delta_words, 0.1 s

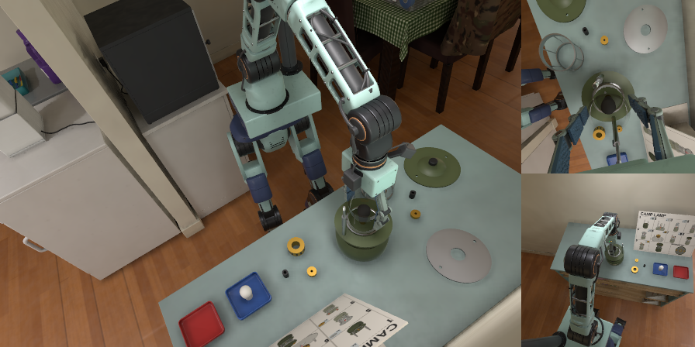R 112 681 402, -1 100 -1, 51 -1 -86, 88. Base. Camera 1706, -16 77 62, 98 20 0

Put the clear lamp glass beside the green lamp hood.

R right 0 close 25 B500500500
